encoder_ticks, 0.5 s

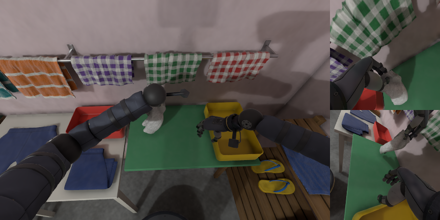R joints 43 58 -68 107 72 -43 -16, 469 -190 933, 0 0 -100, 53 85 0, 44, tips 15 18 124, 21 76 126, 4 77 125, -13 77 121, -27 79 109. L joints 49 15 -60 97 9 -90 64, 591 31 1026, 13 2 -99, -99 -11 -13, 2, tips 17 -41 122, 21 -59 126, 4 -58 125, -13 -53 121, -28 -54 109. Torso joints 827. Base. Head 0 50. Camera 127 0 1534, 64 0 -77, 0 -100 0
2542,2710,1276,3267,2862,1558,1871,44,15,18,124,21,76,126,4,77,125,-13,77,121,-27,79,109,2604,2221,1369,3155,2155,1021,2774,2,17,-41,122,21,-59,126,4,-58,125,-13,-53,121,-28,-54,109,827,0,0,2048,2048,2618

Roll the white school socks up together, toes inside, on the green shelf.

2542,2710,1276,3267,2862,1558,1871,44,15,18,124,21,76,126,4,77,125,-13,77,121,-27,78,109,2605,2222,1368,3155,2152,1028,2772,0,17,-54,117,20,-47,121,5,-54,123,-13,-53,121,-28,-54,109,827,0,0,2048,2049,2618
